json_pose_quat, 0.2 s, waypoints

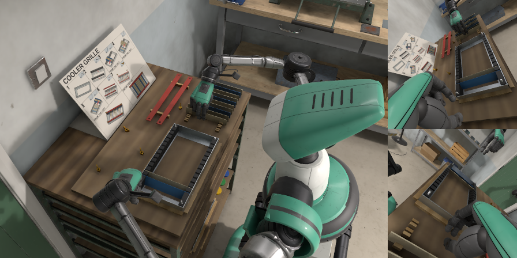R 462 -228 76, 1 14 -99, 0 99 14, 8, tips 15 35 124, 23 59 125, 6 58 125, -10 40 66, -21 39 59. L 471 257 200, 0 -6 -100, -33 94 -6, 12, tips 15 -28 124, 15 -66 126, 7 -44 74, -10 -40 66, -21 -39 60. Base. Camera 121 662 1080, 26 -60 -75, -91 -40 1
{"right": {"position": [0.462, -0.228, 0.076], "rotation": [0.003, 0.001, 0.997, 0.072], "gripper": 0.008, "thumb": [0.015, 0.035, 0.124], "index": [0.023, 0.059, 0.125], "middle": [0.006, 0.058, 0.125], "ring": [-0.010, 0.040, 0.066], "little": [-0.021, 0.039, 0.059]}, "left": {"position": [0.471, 0.257, 0.200], "rotation": [0.004, 0.168, -0.985, 0.029], "gripper": 0.012, "thumb": [0.015, -0.028, 0.124], "index": [0.015, -0.066, 0.126], "middle": [0.007, -0.044, 0.074], "ring": [-0.010, -0.040, 0.066], "little": [-0.021, -0.039, 0.060]}, "base": [0.000, 0.000, 0.000]}

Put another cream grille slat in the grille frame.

{"right": {"position": [0.462, -0.260, 0.075], "rotation": [0.000, -0.003, 0.999, 0.043], "index": [0.023, 0.058, 0.125], "middle": [0.006, 0.057, 0.125], "ring": [-0.010, 0.041, 0.065]}, "left": {"thumb": [0.015, -0.027, 0.124], "index": [0.015, -0.066, 0.125], "ring": [-0.010, -0.041, 0.066]}}
